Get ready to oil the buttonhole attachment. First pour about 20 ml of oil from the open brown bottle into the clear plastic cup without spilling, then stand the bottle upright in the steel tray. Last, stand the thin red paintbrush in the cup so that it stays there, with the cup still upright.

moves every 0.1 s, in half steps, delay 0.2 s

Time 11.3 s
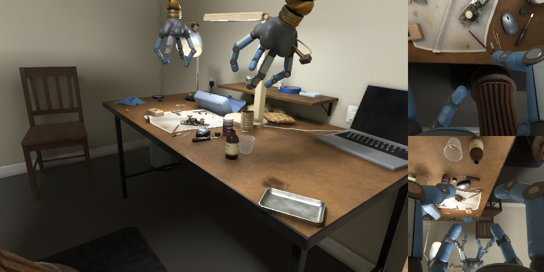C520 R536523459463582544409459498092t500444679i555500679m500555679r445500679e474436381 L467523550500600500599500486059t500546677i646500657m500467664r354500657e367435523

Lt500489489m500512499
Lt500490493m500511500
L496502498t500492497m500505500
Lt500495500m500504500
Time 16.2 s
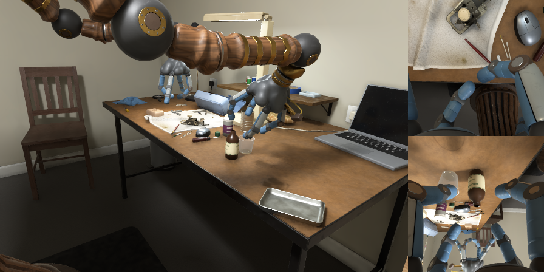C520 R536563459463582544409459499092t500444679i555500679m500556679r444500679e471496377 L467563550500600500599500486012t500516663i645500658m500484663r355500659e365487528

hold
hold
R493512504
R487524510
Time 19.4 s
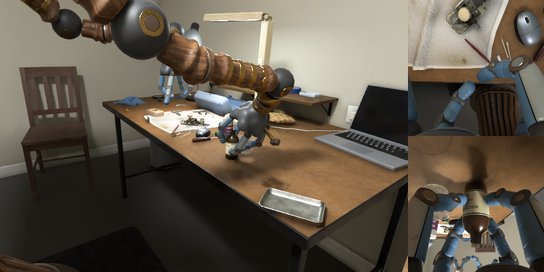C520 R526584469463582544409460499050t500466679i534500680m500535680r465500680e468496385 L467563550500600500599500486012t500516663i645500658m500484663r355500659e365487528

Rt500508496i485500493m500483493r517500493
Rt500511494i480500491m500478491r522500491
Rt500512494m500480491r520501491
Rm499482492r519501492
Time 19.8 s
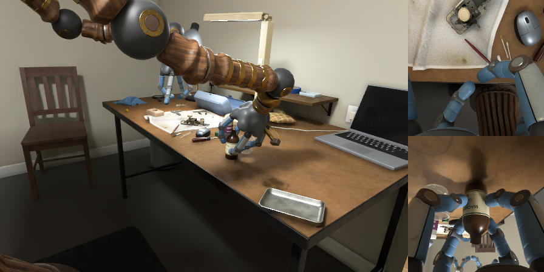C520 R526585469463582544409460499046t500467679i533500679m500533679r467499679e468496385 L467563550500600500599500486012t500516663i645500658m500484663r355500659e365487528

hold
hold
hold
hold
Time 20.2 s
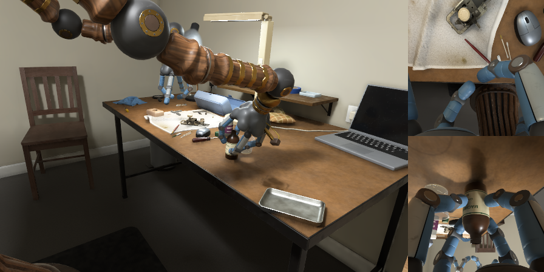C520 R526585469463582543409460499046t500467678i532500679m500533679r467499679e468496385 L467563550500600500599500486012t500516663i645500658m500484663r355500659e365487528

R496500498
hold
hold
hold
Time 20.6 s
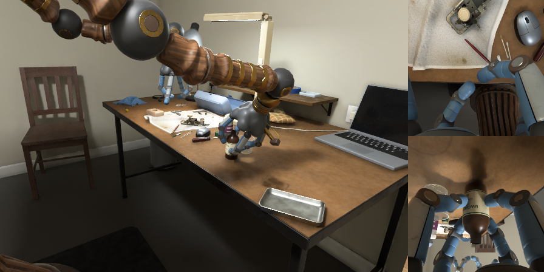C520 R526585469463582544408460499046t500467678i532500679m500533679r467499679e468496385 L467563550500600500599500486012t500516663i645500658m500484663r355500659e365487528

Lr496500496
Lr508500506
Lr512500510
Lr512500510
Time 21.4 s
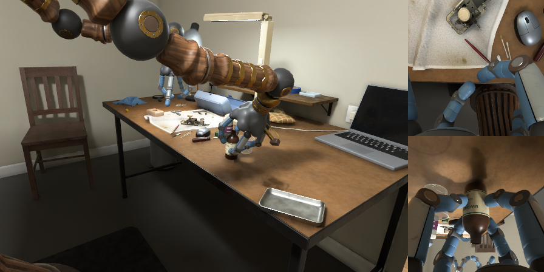C520 R526585469463582544408460499046t500467678i532500679m500533679r467499679e468496385 L467563550500600500599500486012t500516663i645500658m500484663r374500673e365487528

Lr514500507
Lr514500506
Lr515500506
Lr515500505
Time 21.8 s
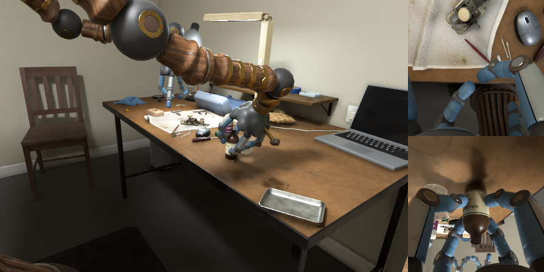C520 R526585469463582544409460499046t500467678i532500679m501533679r467500679e468496385 L467563550500600500599500486012t500516663i645500658m500484663r390500681e365487528

R497498499 Lr515500504
R496490498 Lr515500504
R498476497 Lr515500503
R499454498 Lr515500502
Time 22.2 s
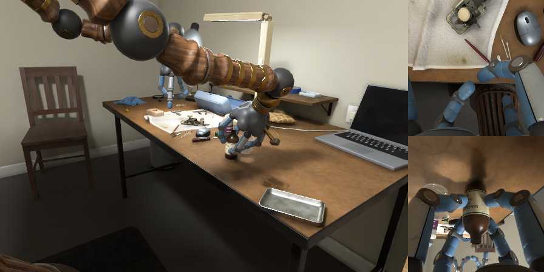C520 R526584469463582544409460499046t500467678i532500679m501533679r467500679e468497384 L467563550500600500599500486012t500516663i645500658m500484663r408500687e365487528

R497436499500498500500 Lr515500502
R503434501496494493500 Lr515500501
R509442499491490484500 Lr515500501
R513460502490488478500 Lr515500500
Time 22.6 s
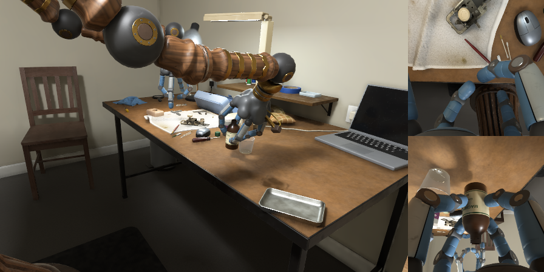C520 R527571469465584542407462498046t500467678i532500679m501533679r467500679e466500381 L467563550500600500599500486012t500516663i645500658m500484663r426500690e365487528

R514482504487486473500 Lr515500499
R514496504486484471500 Lr515500499
R515500505486484471500 Lr515500498
R516502504486484471500 Lr515500498
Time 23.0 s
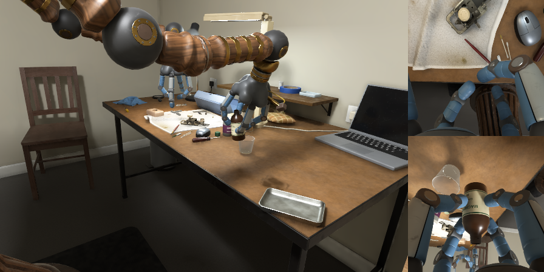C520 R530566470479593530402481491046t500467678i532500679m501533679r467500679e465500381 L467563550500600500599500486012t500516663i645500658m500484663r445500689e365487527

R515504505486484471500 Lr515500497
R514504504486484471500 Lr515500496
R512502505485486470500 Lr515500496
R513500506485486470500 Lr514500495
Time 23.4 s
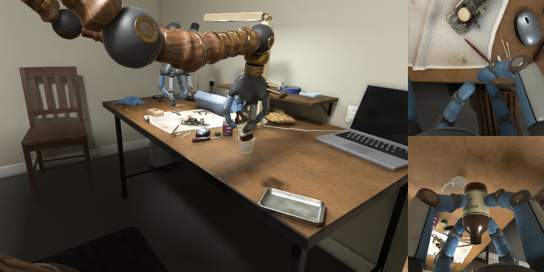C520 R535567471497598517402500479046t500467678i532500679m501533679r467500679e465500383 L467563550500600500599500486012t500516663i645500658m500484663r463500686e365487528

R512502505486484471500m498483492r518502492 Lr514500495
R512502505486484471500 Lr514500494
R511502507486486471500 Lr513500494
R509500508487486470500 Lr513500493
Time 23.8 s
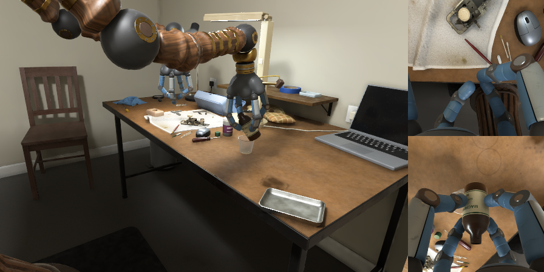C520 R539567472518598506408519467046t500467678i532500679m500533678r467500679e463501384 L467563550500600500599500486012t500516663i645500658m500484663r480500680e365487528

R509500508486484469500 Lr513500493
R509500508485484470500 Lr512500492
R510500510486486471500 Lr512500492
R510504510487486470500 Lr512500491
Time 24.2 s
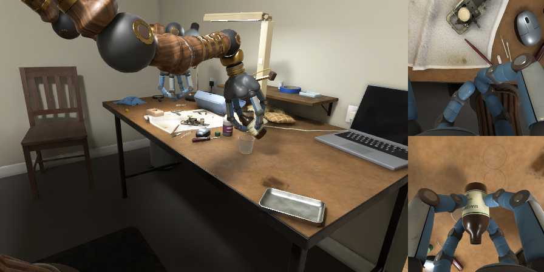C520 R542567474539592499418534453046t500467678i532500679m500533678r467500679e461502384 L467563550500600500599500486012t500516663i645500658m500484663r495500672e365487528

R509506511486486469500 Lr511500491
R511508515486486469500 Lr511500491
R516512519486488469500 Lr511500491
R523524524491490468500 Lr511500490
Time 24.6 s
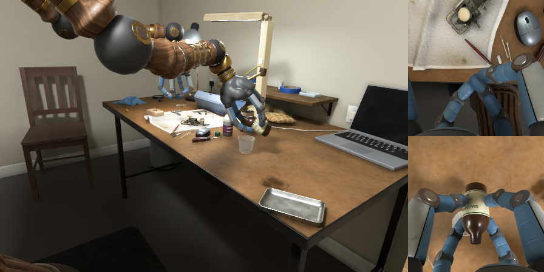C520 R546568477559580495433545441046t500467678i532500679m500533678r467500679e459503386 L467563550500600500599500486014t500516663i645500658m500483663r504500665e365487527

R528534528494494469500 Lr510500490
R524534521496498477500 Lr510500490
R516524516498498485500 Lr509500489
R507512505 Lr509500489
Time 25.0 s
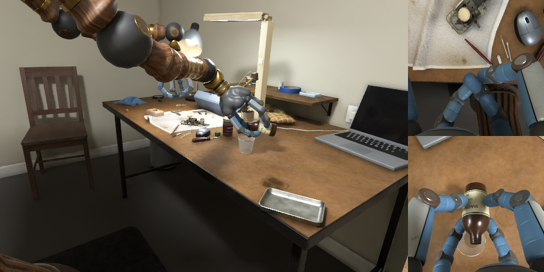C520 R552574482575565493447554435046t500467678i532500679m500533678r467500679e458499395 L467563550500600500599500486013t500516663i645500658m500484663r516500654e365487527

R502502499503500498500 Lr506500491
Lr504500493
Lr502500494
Lr502500495
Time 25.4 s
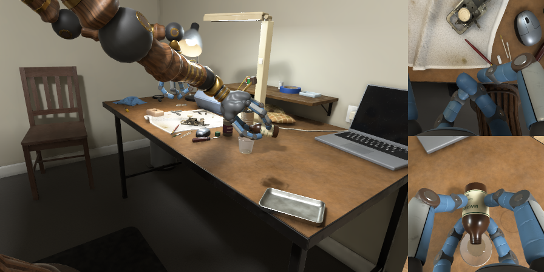C520 R553575483578563494449556435046t500467678i532500679m500533678r467500679e458499397 L467563550500600500599500486013t500516663i645500658m500484663r525500642e365487528

Lr501500495
Lr501500495
Lr501500495
Lr501500495
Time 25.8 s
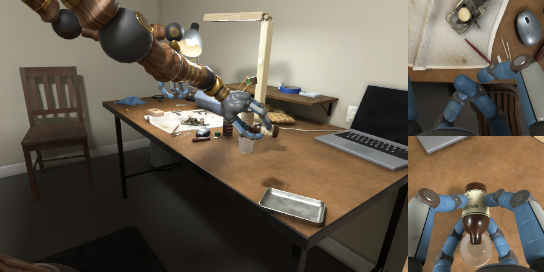C520 R553575483578563494449556435046t500467678i532500679m500533678r467500679e458499397 L467563550500600500599500486013t500516663i645500658m500484663r527500635e365487527

Lr500500495
Lr500500496
Lr500500496
Rt500512494m498483493r518503492 Lr500500495
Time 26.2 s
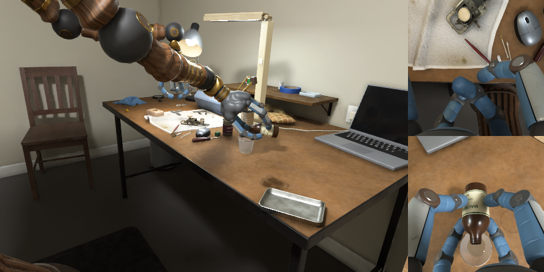C520 R553575483578563494449556435046t500467678i532500679m500533678r467500679e458499397 L467563550500600500599500486013t500516663i645500658m500484663r527500629e365487527

R497498499498500492500
R496496500494498482500 Lr500500495
R496494500494498478500 Lr500500495
R497494499496498477500 Lr500500495
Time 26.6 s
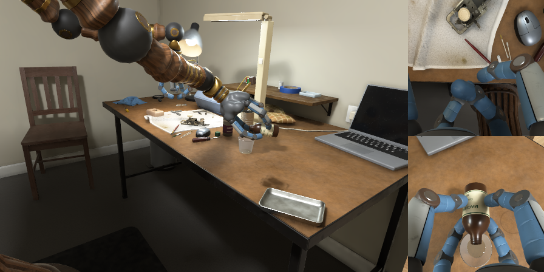C520 R553574483581558493453558433046t500468678i532500679m500533679r467500679e457499398 L467563550500600500599500486013t500516663i645500658m500484663r527500624e365487527

R497496499498498485500 Lr500500496
Lr499500496
Lr499500496
Lr499500496
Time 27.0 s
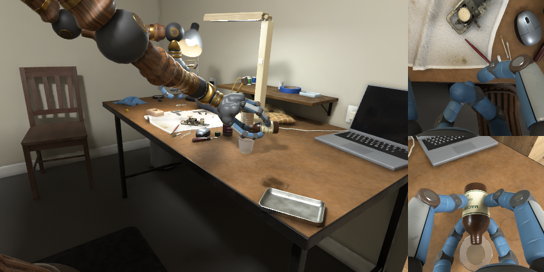C520 R553573484587548493460561432046t500468678i532500679m500533679r467500679e455499400 L467563550500600500599500486013t500516663i645500658m500484663r527500619e365487527

Lr499500496
hold
hold
hold
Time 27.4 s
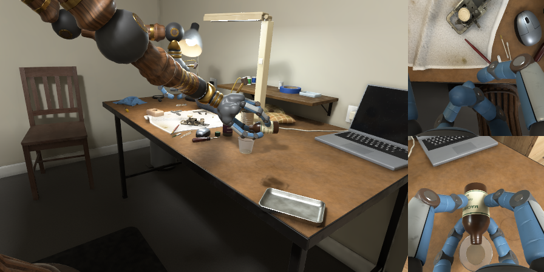C520 R553573484587548493460561432046t500468678i532500679m500533679r467500679e455499400 L467563550500600500599500486013t500516663i645500658m500484663r526500613e365487527

hold
R496496498499500491500
R495494496499500482500
R494496497498500480500
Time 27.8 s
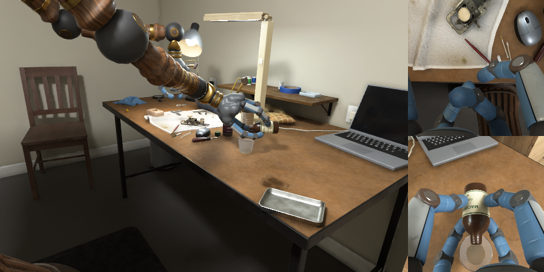C520 R553573484589546493462562431046t500468678i532500679m500533679r467500679e455499400 L467563550500600500599500486013t500516663i645500658m500484663r526500613e365487527

R495496499499500482500
hold
hold
hold
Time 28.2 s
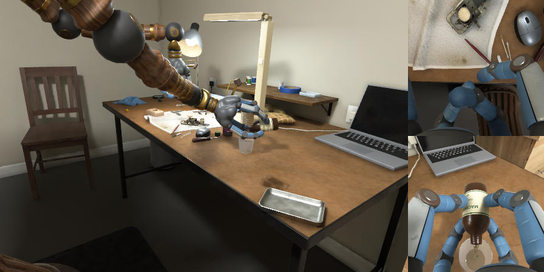C520 R552572484593535492470566431046t500468678i532500679m500533679r467500679e452499403 L467563550500600500599500486013t500516663i645500658m500484663r526500613e365487527

hold
hold
hold
R500500496
